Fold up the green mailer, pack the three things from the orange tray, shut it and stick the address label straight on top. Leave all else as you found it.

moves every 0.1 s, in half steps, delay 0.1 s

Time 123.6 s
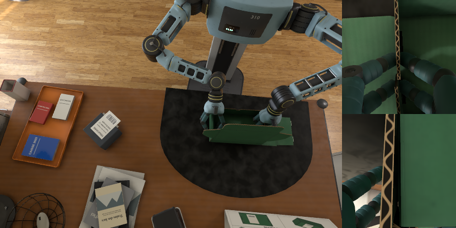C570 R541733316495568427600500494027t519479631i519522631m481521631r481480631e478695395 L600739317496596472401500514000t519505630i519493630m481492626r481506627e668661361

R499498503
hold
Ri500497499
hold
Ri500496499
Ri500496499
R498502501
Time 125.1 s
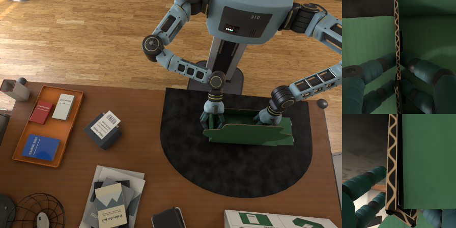C570 R541733316496568427600500494026t519479631i519521631m481521631r481480631e478695396 L599739317496596472401500514000t519505630i519493630m481492626r481506627e668661361

R497522486491500500500i500497499
R499522494493500499500
R500522500
R501520502i500499500
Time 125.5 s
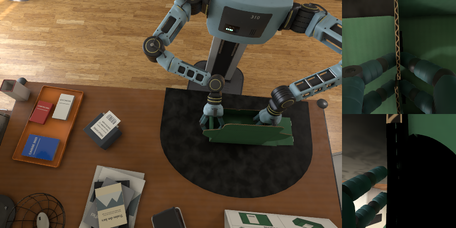C570 R541736313496564423600500494024t519479631i519519630m481521631r481480631e478697396 L599739317496596472401500514000t519505630i519493630m481492626r481506627e668661361

hold
Ri500501500
hold
R499514498492502502500i500502500
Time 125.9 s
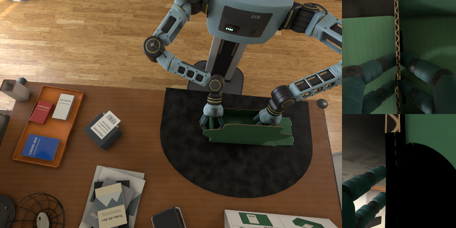C570 R541737314496566425600499495024t519479631i519519630m481521631r481480631e479697396 L600739317496596472401500514000t519505630i519493630m481492626r481506627e668661361

Ri500502501
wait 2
Rt500505500i500495500m500496500r500504500
hold
Rt500505500i500494500m500496501
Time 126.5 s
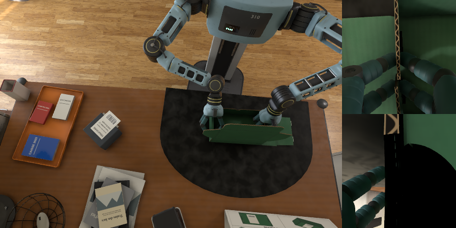C570 R541737314496566425600499494024t519480631i519520631m481520631r481480631e479697396 L599739317496596472401500514000t519505630i519493630m481492626r481506627e668661361

Rt500505500i500499500m500496500r500504500
Rt500505500m500495500r500504501
Rt500505500m500495500
Rt500505500m500498500r500504500
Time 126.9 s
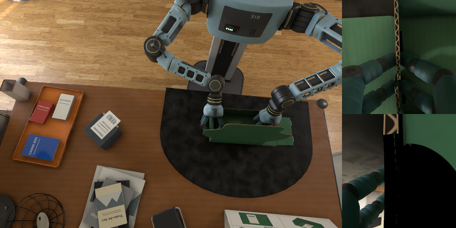C570 R541737314496566425600499494015t519487631i519518632m481515631r481485631e479697396 L600739317496596472401500514000t519505630i519493630m481492626r481506627e668661361

Rt500506500m500500499r500506500
Rt500500499
Rr500505500
Rt500506498i500492498m500492498r500506497
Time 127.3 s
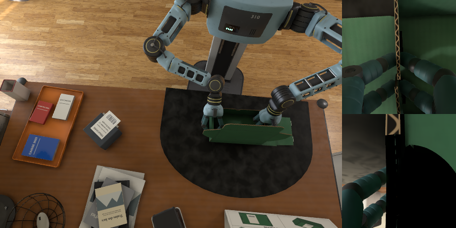C570 R541737314496566425600500494012t519490632i519518632m481516631r481489631e479697396 L599739317496596472401500514000t519505630i519493630m481492626r481506627e668661361

Rt500513495i500483493m500483493r500515492
Rt500518492i500474488m500475488r500523486
Rt500518491i500474487m500474487r500524486
Ri500479489
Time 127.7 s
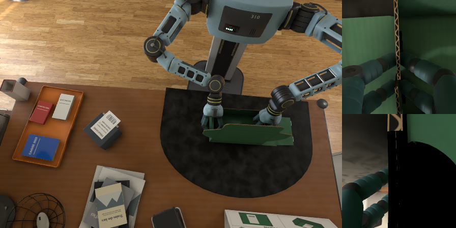C570 R541737314496566425600500494004t519492631i519512630m481512630r481492630e479697396 L599739317496596472401500514000t519505630i519493630m481492626r481506627e668661361

Rm500477488
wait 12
R500516500485500501500t500509496i500489495m500488495r500512494
R500520500483500502500t500499500i500501500m500501500r500501500
R499526498479500502500t500498500i500502500m500502500r500498500
R499530498479500502500t500496500i500504500m500504500r500496500
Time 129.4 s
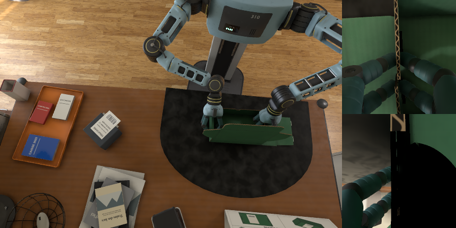C570 R541737314496565424600500494005t519492631i519513630m481513631r481491631e479697396 L600739317496596472401500514000t519505630i519493630m481492626r481506627e668661361

R496534497479502502500t500491500i500508501m500507500r500491500
R495536498t500490500i500508501r500491500e498520510
R495542498t500493500i500503501m500502500r500494500e499518507
R495544498t500498500i500499500e499516507
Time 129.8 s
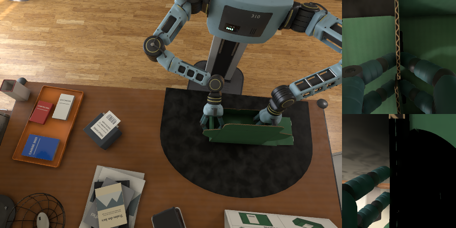C570 R541736313496562422600500495023t519481631i519520631m481519631r481482631e478698396 L600739318496596472401500514000t519505630i519493630m481492626r481506627e667661361

Ri500498500
hold
hold
R496546500
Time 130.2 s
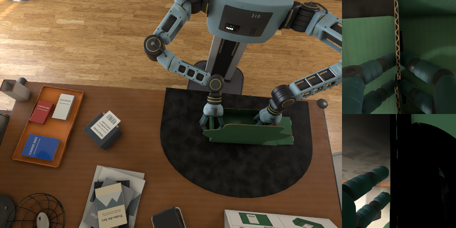C570 R541736313495562422600501495022t519481631i519519631m481519631r481481631e478696396 L600739318496596472401500514000t519505630i519493630m481492626r481506627e667661361

hold
hold
R493546499
R491546500
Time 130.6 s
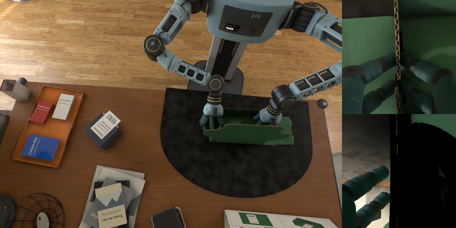C570 R541736313495562422600501495022t519481631i519519631m481519631r481481631e478696396 L600739318496596472401500514000t519505630i519493630m481492626r481506627e667661361

R488546499
R488544499
R487544500
R487544500
hold
R488544499
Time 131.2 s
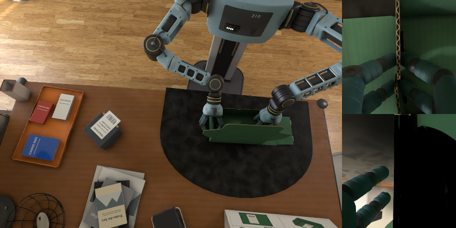C570 R540736313495562422600501494022t519481631i519519631m481519631r481481631e478696396 L600739318496596472401500514000t519505630i519493630m481492626r481506627e667661361

hold
hold
hold
Rm500498500 L500508496
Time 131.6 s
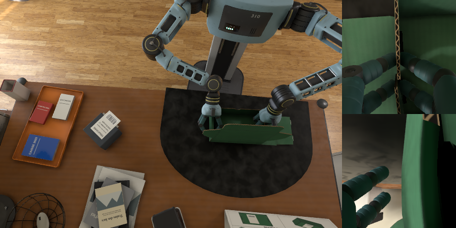C570 R539738314496562422600500495024t519481631i519521631m481521631r481481631e477697397 L599739318496596472401500514000t519505630i519493630m481492626r481506627e667661361

Ri500497500m500496500
Ri500497500
Ri500497500m500495499
R499524498i500497500
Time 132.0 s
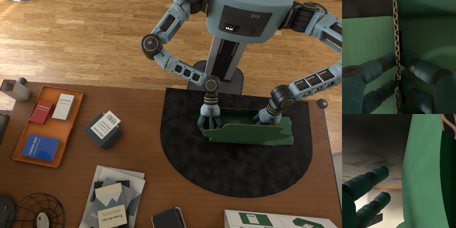C570 R539738314499562421600497496024t519481631i519521631m481522632r481481631e476697398 L599739318496596472401500514000t519505630i519493630m481492626r481506627e667661361

R502512499493506508500m500495499
R505498502499506507500i500496500m500495499
R508484503505506506500m500494499
R512472505513504504500
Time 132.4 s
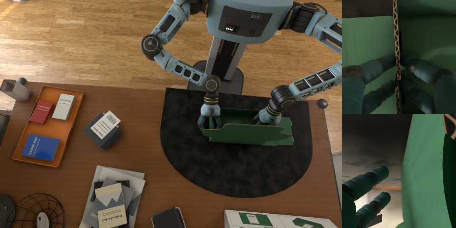C570 R539738314498563422600498496023t519481631i519520631m481521632r481481631e476697398 L599739318496596472401500514000t519505630i519493630m481492626r481506627e667661361

R511468508526504503500
R509476513535502498500m500495498e516468478
R505488515540500495500m500500499e513472482
R502498517543498492500i500501500m500502500e512478485
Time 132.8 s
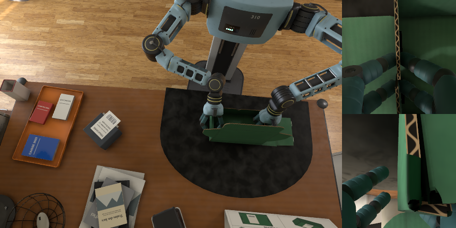C570 R541734315497574433600499495020t519481631i519517631m481516630r481481631e478693395 L599739317496596472401500514000t519505630i519493630m481492626r481506627e668660361

R502504517543496492500i500502500m500503501e513486487
R502506517543496492500e515486486
R502506517542496490500e516494487
R502506517540496491500e520496486
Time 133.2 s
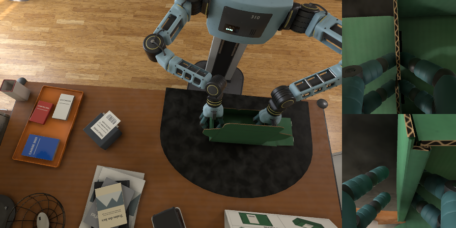C570 R541735319502589454600495496022t519481631i519519631m481518631r481481631e480690393 L599739317496596472401500514000t519505630i519493630m481492626r481506627e668660361

R502504513529496492500
hold
hold
R498500501
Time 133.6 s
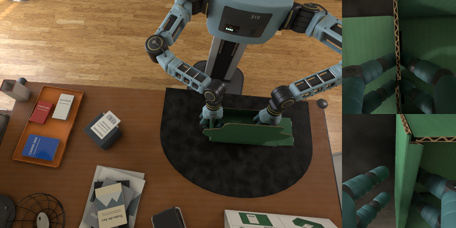C570 R541736321507595469600491497022t519481631i519519631m481518631r481481631e482689391 L599739317496596472401500514000t519505630i519493630m481492626r481506627e668660361

hold
Rt500505500i500495500m500495500r500505500
R501500502499502503500
R502500504t500505500i500495500m500495500r500505500
R503500505t500505500i500495500m500495500r500505500
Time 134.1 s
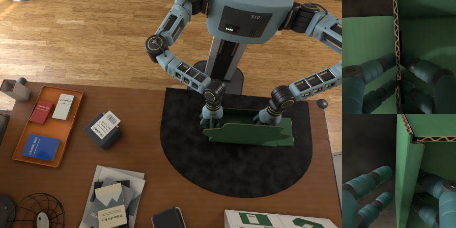C570 R541735321507595469600492496014t519485631i519515631m481515631r481485631e482689391 L599739317496596472401500514000t519505630i519493630m481492626r481506627e668660361

R503502505500502500500t500505500i500500499m500495500r500505500
R503502505500502500500t500505500i500501500m500499500r500505500
R501502506501504502500t500505500r500505500
Rt500504498i500491497m500490496r500507497
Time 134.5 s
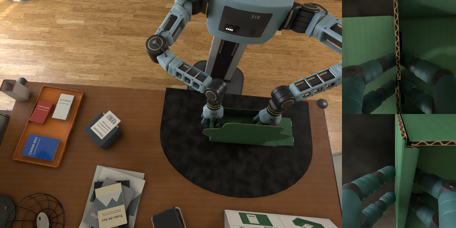C570 R542736322506595468600492495009t519489631i519515631m481513632r481489631e483689391 L599739317496596472401500514000t519505630i519493630m481492626r481506627e668660361

R503502505501502502500t500512493i500478490m500476488r500519490
R504510504502504508500t500519488i500468482m500466479r500529481
R504516503500506513500t500520488i500468480m500466477r500530479
R504516503500504513500i500470481m500466478
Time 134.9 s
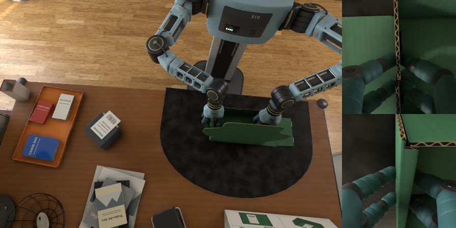C570 R542736322502595469600495493003t519492630i519511630m481511631r481492630e483689390 L599739317496596472401500514000t519505630i519493630m481492626r481506627e668660361

Ri500470482
Rm500468479r500530480
Ri500470481
hold
Lt499482490i500530480m500511495r500489495
Lt500494497i500511494m500504498r500496498
Lt500502500i500498500m500499500r500501500
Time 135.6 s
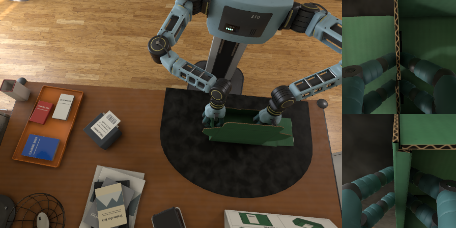C570 R542736322498595468600500492003t519492630i519510630m481510630r481491630e485689389 L599739317496596472401500514000t519505630i519493630m481492627r481506627e667660361

Lt500504500i500496500m500497500r500503500
Lt500505500i500495500m500495500r500505500
Lt500521500i500481500m500479503r500521503
Lt499520501i500482501m500479504r500521504
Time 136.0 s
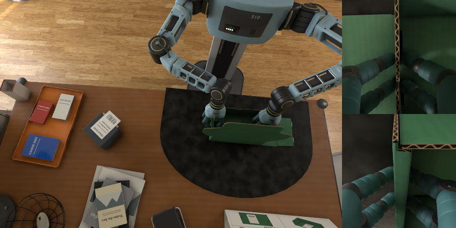C570 R542736322498595468600500492003t519492630i519510630m481510630r481491630e485689389 L600740317496596473401500514007t519511630i519488630m481488627r481510627e667661361

Lt499514501m500485503r500514503
Lm500490502r500510502
Lm500492501r500508501
Lm500493502r500508501
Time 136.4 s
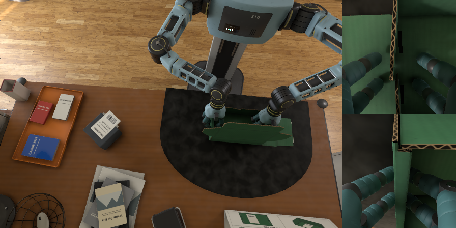C570 R542736322498595468600500492003t519492630i519510630m481510630r481491630e485689389 L599740317496596473401500514040t518528631i519472631m481471630r481526630e667661361

Lm500493502r500506501
L500496500
L502464499500496500500
L504424498501494502500r500499500
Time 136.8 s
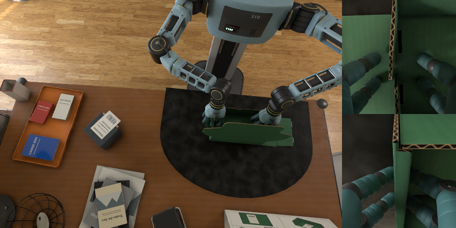C570 R542736322498595468600500492003t519492630i519510630m481510630r481491630e485689389 L599740318496596473401500514041t518529631i519471631m481467632r481533631e667660361

L510392497502492504500m500503500r500497500
L519386497504494512500m500506499
L546406493506496530500r500497500
L572432491510500551500m500504499
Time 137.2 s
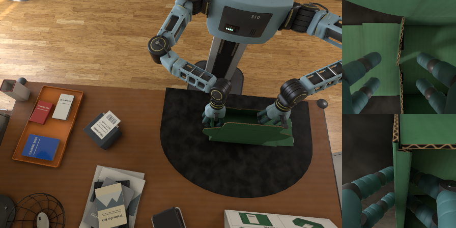C570 R542736322498595468600500492003t519492630i519510630m481510630r481491630e485689389 L601722317493596474401495510041t518529631i519471631m481468632r481531631e671657365

L595462488512502563500
L605486487514502567500
L612522482517496565500
L616558477522492561500
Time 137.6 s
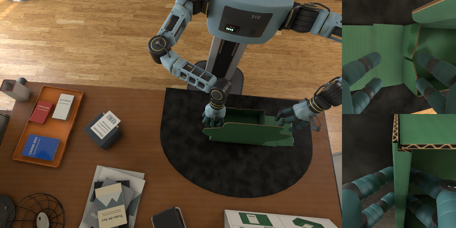C570 R542736322498595468600500492003t519491630i519510630m481510630r481491630e485689389 L616716315459589482409459509041t518529631i519471631m481471631r481529631e690667379

L617590474527486554500
L610602473527486545500
L576578482519488529500
L538542490509494513500
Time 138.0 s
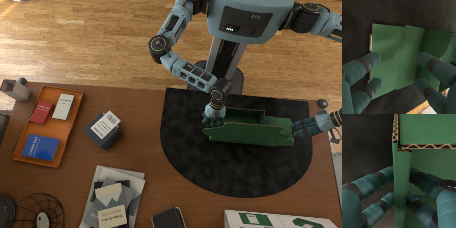C570 R542736322498595468600500492003t519491630i519510630m481510630r481491630e485689389 L634728311435576490424435496041t518529631i519471631m481471631r481529631e696677388

hold
L498500501
hold
hold
hold
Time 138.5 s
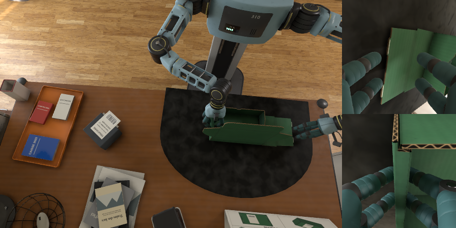C570 R542736322498595468600500492003t519491630i519510630m481510630r481491630e485689389 L638733310431572491429430491041t518529631i519471631m481471631r481529631e696678387

hold
L496500500
hold
hold
hold
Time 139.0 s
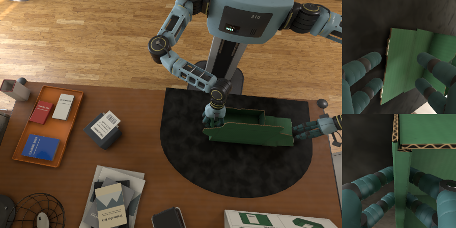C570 R542736322498595468600500492003t519491630i519510630m481510630r481491630e485689389 L638733310431572491429431491041t518529631i519471631m481471631r481529631e696678387

L498504501499502512500
L498510501498502523500
L498514501497502530500
L498516501496502531500
L496516502497500524500
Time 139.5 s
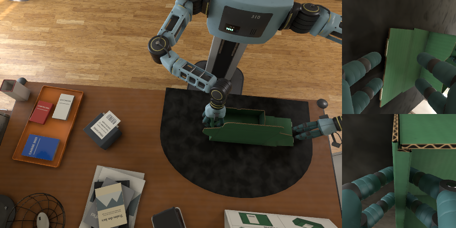C570 R542736322498595468600500492003t519491630i519510630m481510630r481491630e485689389 L638734310424564491436424492041t518529631i519471631m481471631r481529631e696679387

L494516501
L486512503
L481506503
L478502505
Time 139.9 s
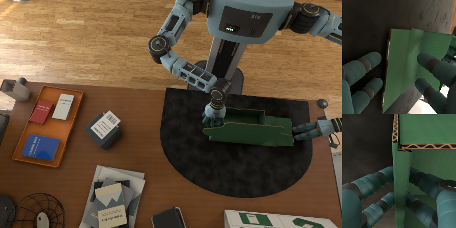C570 R542736322498595468600500492003t519491630i519510630m481510630r481491630e485689389 L637737310418556490445417494041t518529631i519471631m481471631r481529631e696680386

L479500504
L485500501
L489498501m500499501
L489488501499500503500
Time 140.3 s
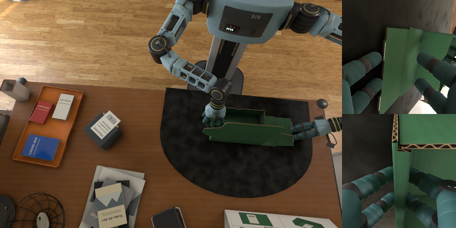C570 R542736322497595468600500492003t519491630i519510630m481510630r481491630e485689389 L634737311418556490444417494041t518529631i519472631m481471631r481529631e695680386

L487478502500500504500
L486468503498500510500
L481464503498500514500
L481462503499500516500m500504500
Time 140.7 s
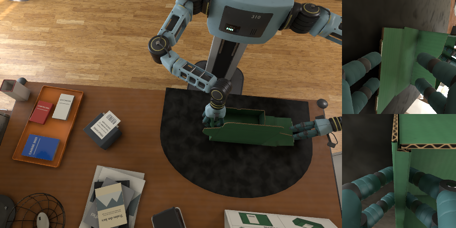C570 R542736322497595468600500492003t519491630i519510630m481510630r481491630e485689389 L633734311417555491446416494041t518529631i519471631m481468631r481529631e696680386

L481460503499500516500m500503500
L478460505499500516500m500503500
L476462505498500514500
L503466501500500500500
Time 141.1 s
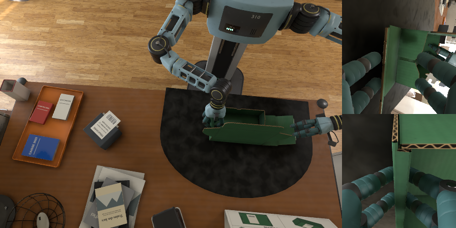C570 R542736322498595468600500492003t519491630i519510630m481510630r481491630e485689389 L630728311413548490453412495041t518529631i519471631m481470632r481529631e696680387

L536472495503500483500m500503499
L553496493504500469500
L550526493504500460500
Re502508499 L531550495505500457500m500501500e493488486
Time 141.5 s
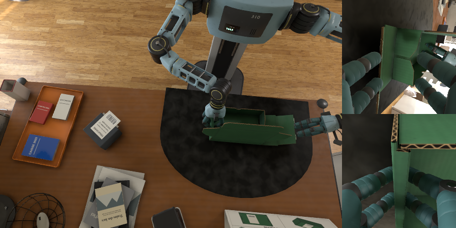C570 R542736322498595468600500492003t519491630i519510630m481510630r481491630e485689389 L634723311415552491449414494041t518529631i519471631m481472631r481529631e697679389

L513558495503500458500m500499500
L504542498503500470500m500498500
L500522500
hold
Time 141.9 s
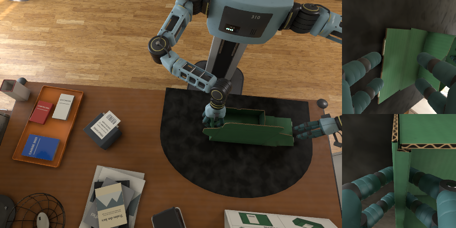C570 R542736322497595468600500492003t519491630i519510630m481510630r481491630e485689389 L638731310428569492432427492041t518529631i519471631m481472631r481529631e696678387

hold
hold
L487516502498500510500
L478530505498500519500
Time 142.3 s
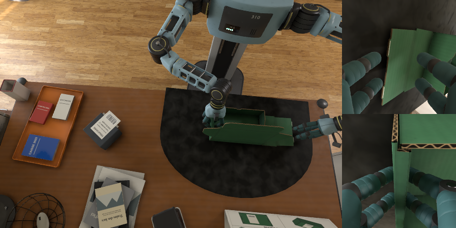C570 R542736322497595468600500492003t519491630i519510630m481510630r481491630e485689389 L638733310431572492429430492041t518529631i519471631m481471631r481529631e696678386

L470530506498500523500
L467516506498500523500
L464502505497498521500
L464496505497498520500
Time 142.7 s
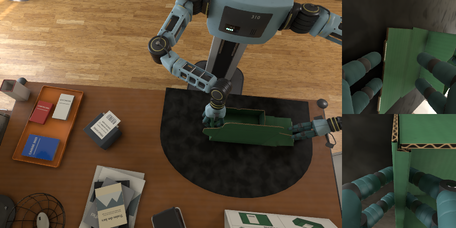C570 R542736322497595468600500492003t519491630i519510630m481510630r481491630e485689389 L633737311422562492439421493041t518529631i519471631m481471631r481529631e695679385

L473496505
hold
hold
hold
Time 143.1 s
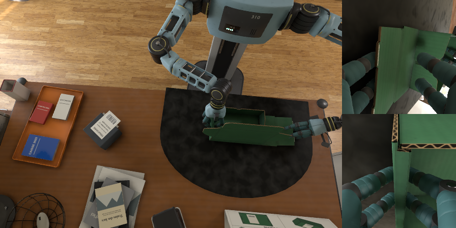C570 R542736322497595468600500492003t519491630i519510630m481510630r481491630e485689389 L629737311418556490444417494041t518529631i519471631m481470631r481529631e695680385

L495476503500500509500
L488454504497500517500
L478432505497500526500m500501501
L465422506496500531500
L450418507496500536500m500502500
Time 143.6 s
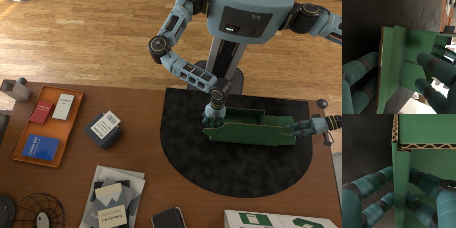C570 R542736322497595468600500492003t519491630i519510630m481510630r481491630e485689389 L627730311414549490451413494041t518529631i519471631m481470631r481529631e696680387

L439418508495500538500m500503500
L424426509497502538500m500504500
L412436511497502533500
L401454512497500526500m500503499
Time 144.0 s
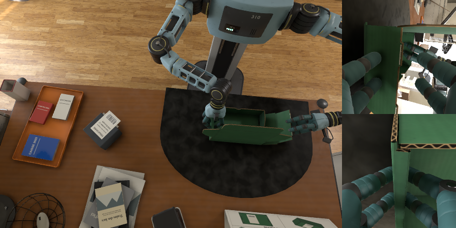C570 R542736322497595468600500492003t519491630i519510630m481510630r481491630e485689389 L618716313405530489470405497041t518529631i519471631m481470632r481529631e696680388

L396472512e485494470
L398492511e479492463
Re502504499 L404510510500500496500e472488458
L412526509501500488500
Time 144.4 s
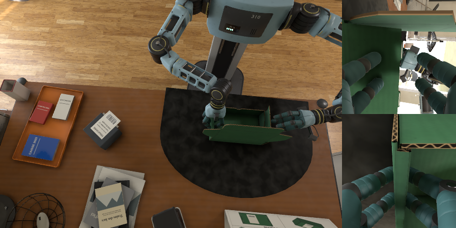C570 R542736322497595468600500492003t519491630i519510630m481510630r481491630e485689389 L601710314402519489481402498041t518529631i519471631m481472631r481529631e694679383

L423534508503500483500
L446526505502498486500m500498501
L477512503501498493500m500497501
L521484501499500507500m500496501
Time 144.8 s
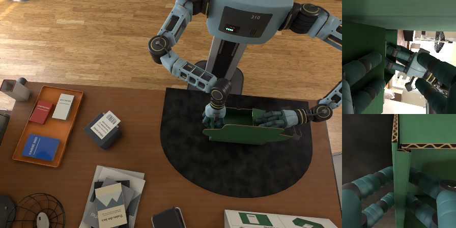C570 R542736322497595468600500492003t519491630i519510630m481510630r481491630e485689389 L588715316404526490474404497040t518529631i519472631m481474630r481529631e689678376

L560464499497502517500m500496501
L598464502497506513500m500495501
L619478509500510500500m500495501
L630496508501514484500
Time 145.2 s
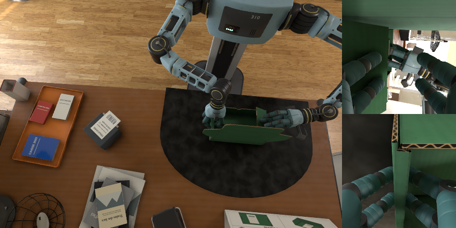C570 R542736322497595468600500492003t519491630i519510630m481510630r481491630e485689389 L595711316403521490479402498041t518529631i519472631m481473631r481529631e692679380

L632508505503516474500m500496500
L631516497501516466500m500498500
L622520492502516463500m500501500
L586514492502510472500
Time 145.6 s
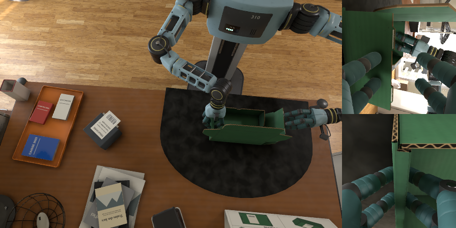C570 R542736322497595468600500492003t519491630i519510630m481510630r481491630e485689389 L614711317405530497470405499041t518529631i519471631m481469631r481529631e696679388

L545508495
Lm500502500
hold
hold
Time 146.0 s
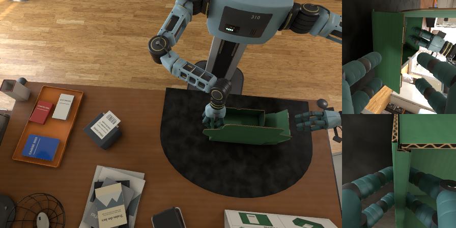C570 R542736322497595468600500492003t519491630i519510630m481510630r481491630e485689389 L628713316410543502457410501041t518529631i519471631m481470632r481529631e696679388

L500542487495506494500e485496474
L498580474491510491500e471496452
L479596468488512490500
L455582473487510496500
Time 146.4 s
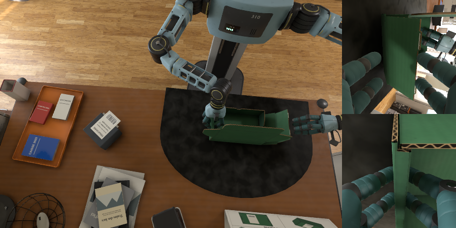C570 R542736322497595468600500492003t519491630i519510630m481510630r481491630e485688389 L628721313411546504454411505041t518529631i519471631m481471632r481529631e695678384

L428552487485506501500
L411526498483502506500
L406496505480500510500
L412478509476500510500
